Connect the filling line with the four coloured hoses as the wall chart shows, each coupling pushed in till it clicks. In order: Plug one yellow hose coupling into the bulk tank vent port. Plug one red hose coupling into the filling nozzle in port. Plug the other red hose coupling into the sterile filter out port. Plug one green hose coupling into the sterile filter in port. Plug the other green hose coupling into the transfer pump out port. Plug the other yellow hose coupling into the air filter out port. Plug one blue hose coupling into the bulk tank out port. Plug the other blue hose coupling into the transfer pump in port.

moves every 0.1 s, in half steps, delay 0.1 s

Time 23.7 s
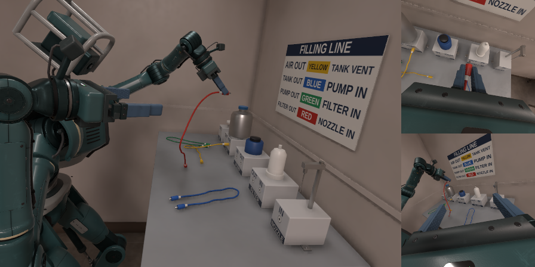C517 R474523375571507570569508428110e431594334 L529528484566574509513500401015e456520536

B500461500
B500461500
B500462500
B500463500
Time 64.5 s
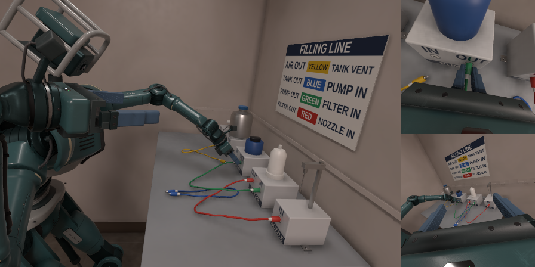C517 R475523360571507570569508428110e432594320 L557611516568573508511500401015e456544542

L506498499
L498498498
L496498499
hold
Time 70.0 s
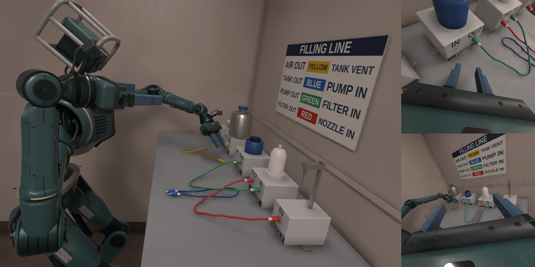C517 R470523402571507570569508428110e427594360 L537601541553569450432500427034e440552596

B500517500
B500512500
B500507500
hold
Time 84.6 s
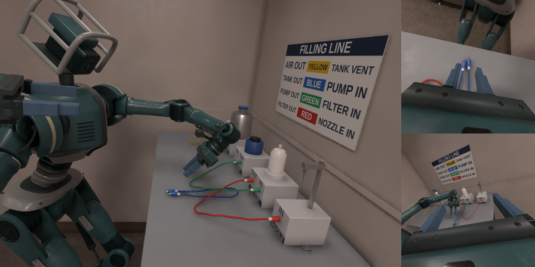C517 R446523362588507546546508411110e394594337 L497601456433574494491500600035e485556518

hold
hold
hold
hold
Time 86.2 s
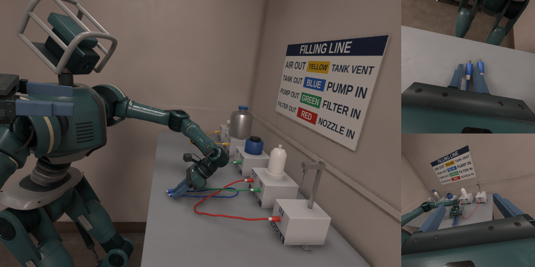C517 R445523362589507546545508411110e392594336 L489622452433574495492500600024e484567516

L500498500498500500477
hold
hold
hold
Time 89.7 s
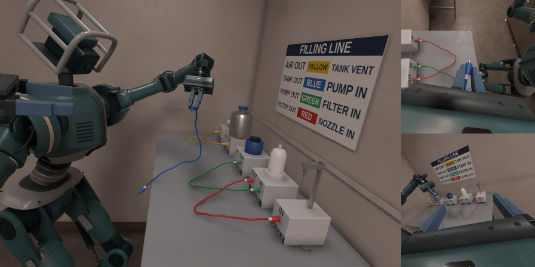C517 R445523362589507546545508411110e392594336 L500543473487573433402500519015e464532564

L529544582500462500500
L529546584500464500500
L529548584502464502500
L529546582502464502500
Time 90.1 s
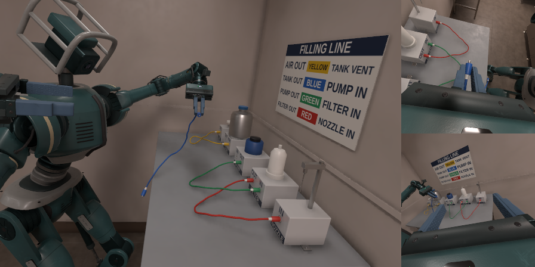C517 R445523362589507546545508411110e392594336 L506552490507573432400500491015e453539578

L527544584500464500500
L527544584500462500500
L528546586500462500500
L529546584502464500500
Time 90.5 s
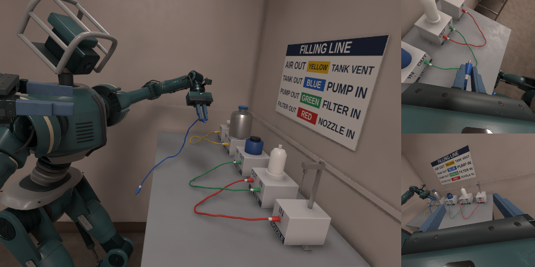C517 R445523362589507546545508411110e392594336 L512564511527573438408500460015e441547586

L530544586502464500500
L528544586500462500500
L526546587500462500500
L526546587500462500500
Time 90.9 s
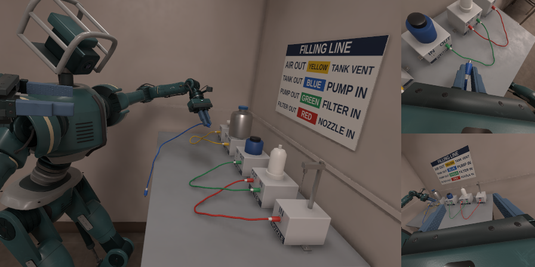C517 R445523362589507546545508411110e392594336 L518573530543573447423500436015e431553591

L528544586500462500500
L528544588500464500500
L526546589502464500500
L524546589502462500500
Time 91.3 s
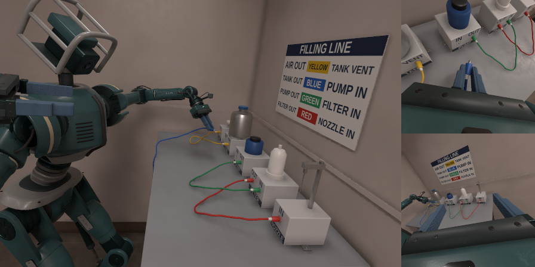C517 R445523362589507546545508411110e392594336 L523582547555573459441500420015e424556593

L524544589500462500500
L524544589500462500500
L524546589500462500500
L524546589500464500500
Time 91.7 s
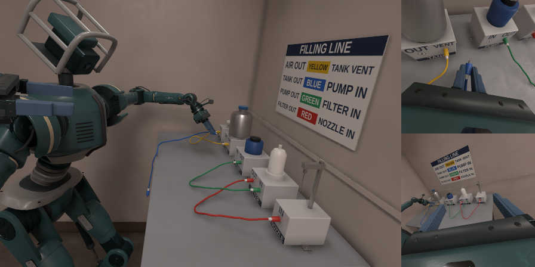C517 R445523362589507546545508411110e392594336 L529593569564573479469500405015e420557594

L526546589500464500500
L527546584502462500500
L530544576502464500500
L532542565500468500500
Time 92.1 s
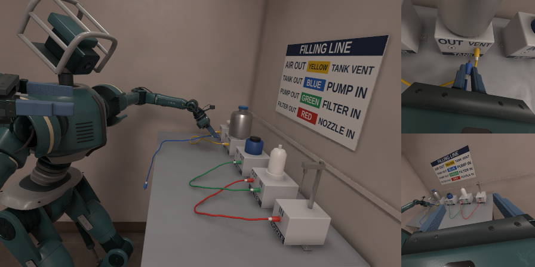C517 R445523362589507546545508411110e392594336 L534602585568574495493500400015e422557593

L528534545500476500500
L520524529502484500500
L511510514502492500500
hold
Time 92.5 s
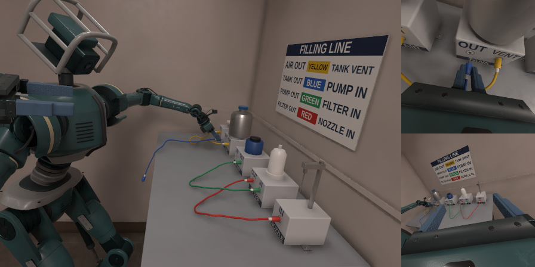C517 R445523362589507546545508411110e392594336 L540610596567574509512501401015e428557592

hold
L500500498
hold
hold
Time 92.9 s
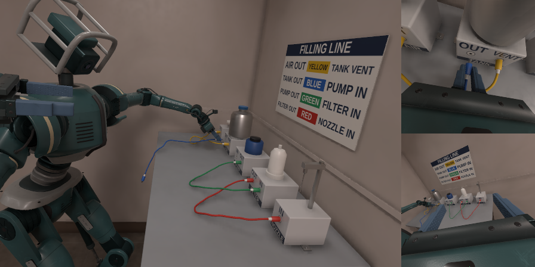C517 R445523362589507546545508411110e392594336 L540610596567573509512501401015e429557592

hold
L513500502498498500500
L523502503
L523502503
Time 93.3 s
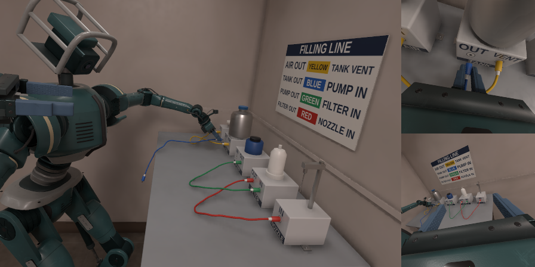C517 R445523362589507546545508411110e392594336 L542610597567574509513500401015e430557591

L517500503
L515498501
L517500503
L519500502
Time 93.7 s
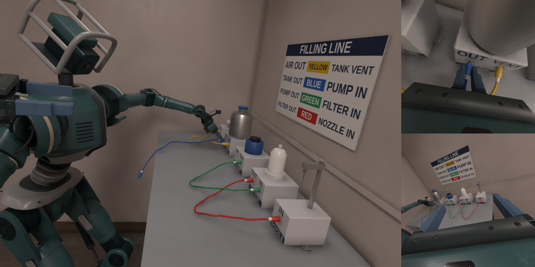C517 R445523362589507546545508411110e392594336 L545610597567574509513500401015e434557590

L521500504
L521500504
L521500504
L517500503
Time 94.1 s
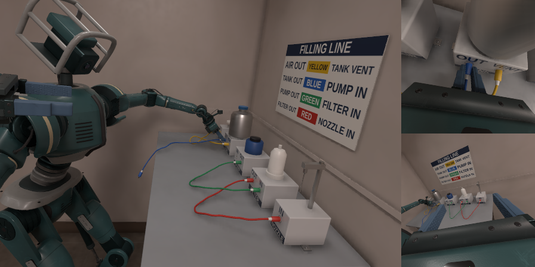C517 R445523362589507546545508411110e392594336 L547610597566575508513500401015e437557589

L513500502
L506500501
L498500500
L496500499
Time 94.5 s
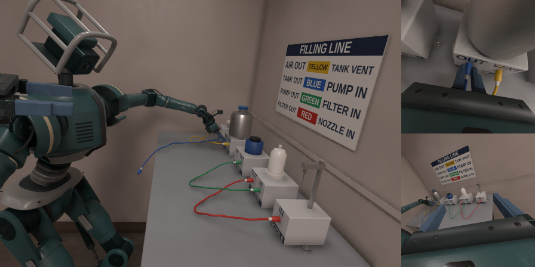C517 R445523362589507546545508411110e392594336 L547610597566574509513500401015e437557589

hold
hold
hold
L498500498500500500520
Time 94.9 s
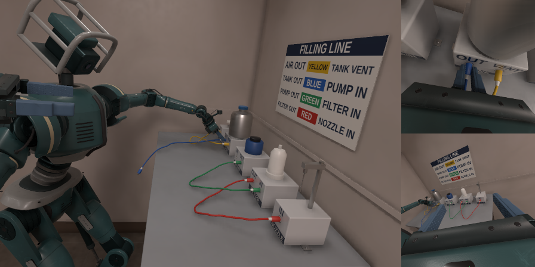C517 R446523362589507546545508411110e392594336 L547610597567573509513500401015e436557589

hold
hold
hold
hold
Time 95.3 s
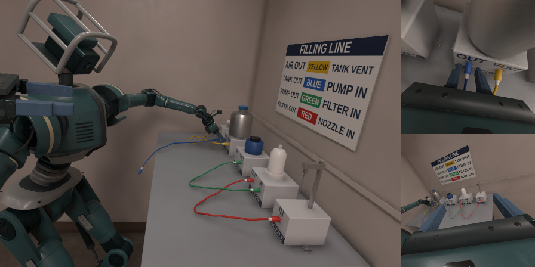C517 R445523362589507546545508411110e392594336 L547610597567573509513500401035e436557589

hold
hold
hold
hold
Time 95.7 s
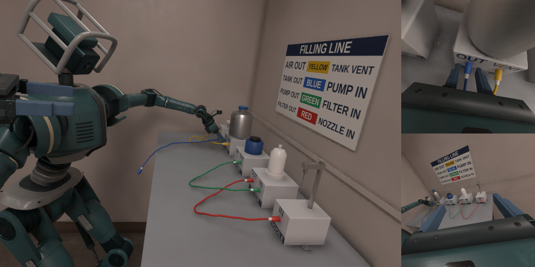C517 R445523362589507546545508411110e392594336 L547610597567573509513500401035e436557589

L494490499500508500500
L485478497500518500500
L476470493500526500500
L469470488500532502500
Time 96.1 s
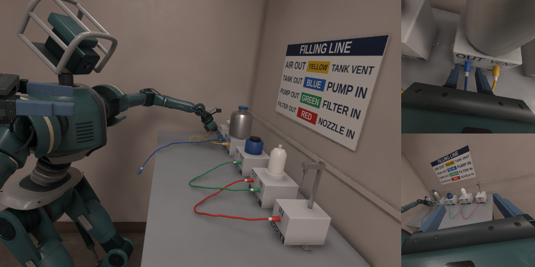C517 R445523362589507546545508411110e392594336 L545607597568573503505500400035e434557590

L462474485500538500500
L460480484500540500500
L458486484500538500500
L458488484500538500500
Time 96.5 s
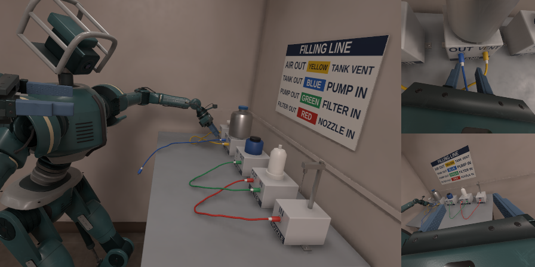C517 R445523362589507546545508411110e392594336 L537603594566574487481500402035e427557592

L456492483500538500500
L456496483500538500500
L456500483500538500500
L454502483500540500500
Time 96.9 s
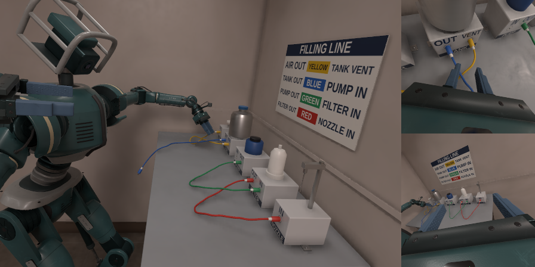C517 R445523362589507546545508411110e392594336 L527601590559574467451500413035e421557593

L452502483500540500500
L452502483500538500500
L452502483500538500500
L452502483500538500500
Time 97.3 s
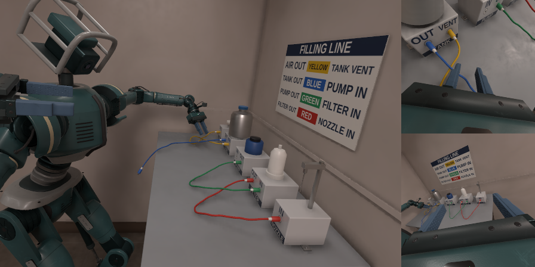C517 R445523362589507546545508411110e392594336 L516601586547574451428500431035e418557594

L452502485500538500500
L452502485500538502500
L452502485500538502500
L450502486500538500500
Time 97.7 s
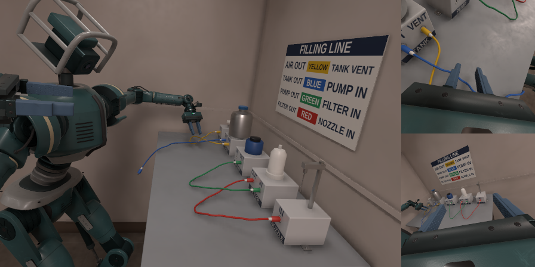C517 R445523362589507546545508411110e392594336 L506601582531574440411500454035e417557594

L450502486500538500500
L450502486500538500500
L452504485500538500500e500506500
L451504488500538500500e500508500
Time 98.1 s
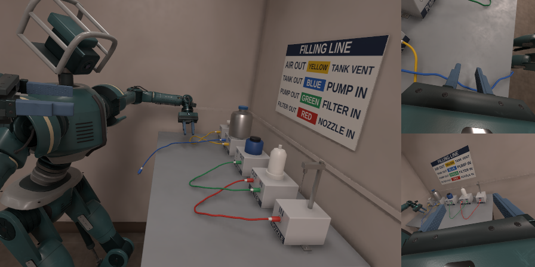C517 R445523362589507546545508411110e392594336 L495602579513574434402501481035e416557594

L451506488500538502500
L451508488500538502500
L451510490500538500500
L451512492500538500500
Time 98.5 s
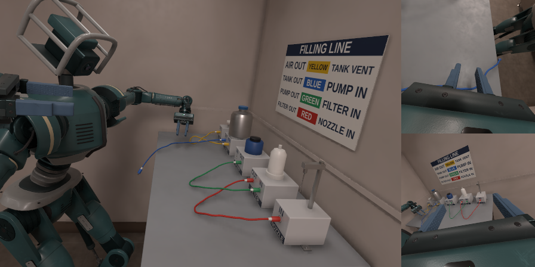C517 R445523362589507546545508411110e392594336 L485603577496574433400500506035e415557594

L453514491500538500500
L453516489500538500500
L453518491500538502500
L454518493500538502500
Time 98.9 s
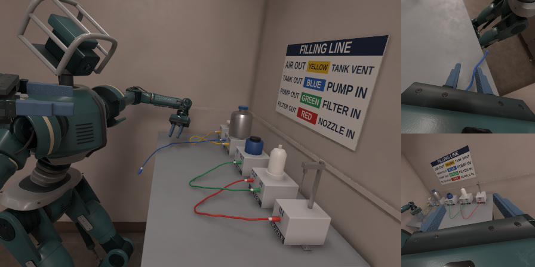C517 R445523362589507546545508411110e392594336 L474606574475574437407501538035e414557594

L456520493500536500500
L460518494500534500500
L469514496500526500500
L481510496500516500500
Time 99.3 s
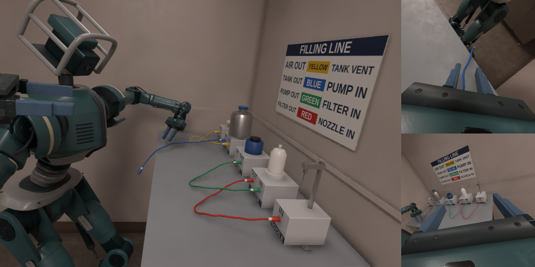C517 R445523362589507546545508411110e392594336 L465610573461574445419500559035e413557594

L491506498500508500500
hold
L500500500
hold
L500500500500500500497
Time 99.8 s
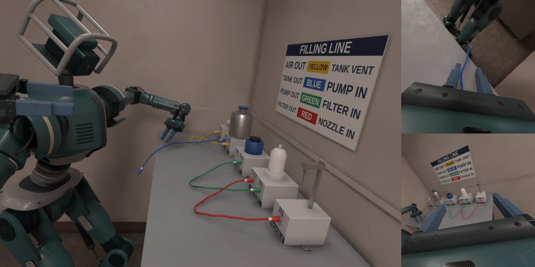C517 R445523362589507546545508411110e392594336 L463611573456574448424500565035e413557594

L499506496500506500500
L498514490500512500495
L497522484500518500500
L496528482500522500500
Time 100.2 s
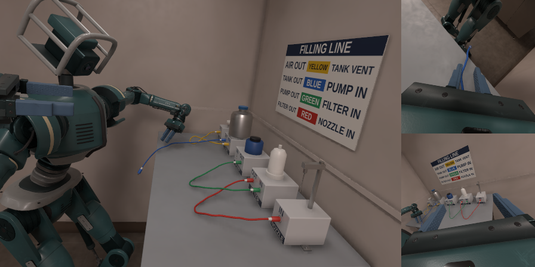C517 R445523362589507546545508411110e392594336 L462613572454574450427500568027e414557594

L494534483500522500500
L493536485500516500500
L494532489500508500500
L494524493500504500497
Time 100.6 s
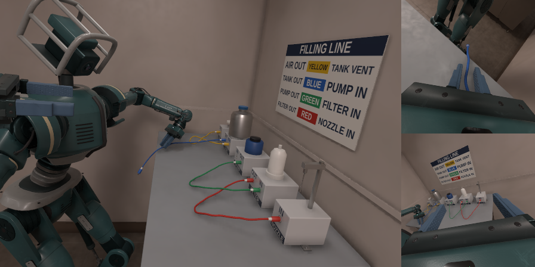C517 R445523362589507546545508411110e392594336 L461619568447574457437500578027e418558594

L495514497
hold
L500506498500498500476
hold
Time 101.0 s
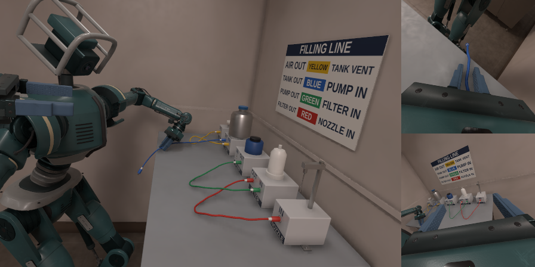C517 R445523362589507546545508411110e392594336 L460622567446574459439500579024e419558594

hold
L499506496500500498500
hold
hold
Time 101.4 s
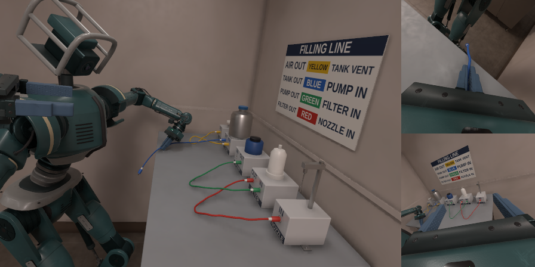C517 R445523362589507546545508411110e392594336 L461622567446574459439500579006e419558594

hold
hold
L509494496500492500500
L522480496500482500500
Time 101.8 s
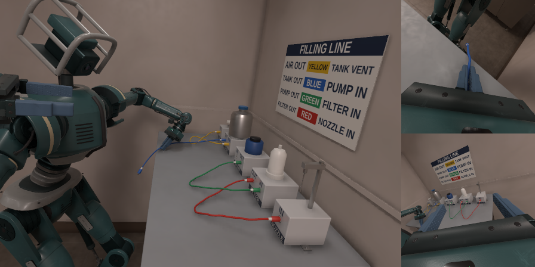C517 R445523362589507546545508411110e392594336 L461622567446574459439500579006e419558594

L532462496500474500500
L540454494500468500500
L545454491500464498500
L547456490498462500500
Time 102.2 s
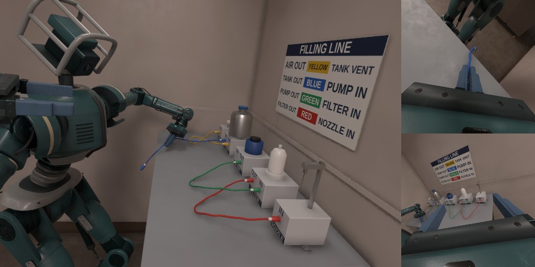C517 R445523362589507546545508411110e392594336 L467616566454574450426499567006e419557594

L545462491498462500500
L547470490500462500500
L547476490500462500500
L547482490500462500500
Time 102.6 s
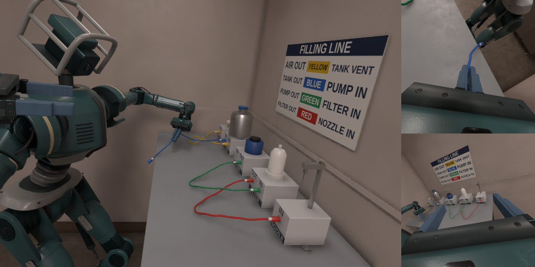C517 R445523362589507546545508411110e392594336 L476608565468574440412500547006e419557594

L547490492500462500500
L547496492500462498500
L547508492500462498500
L548518494500462500500
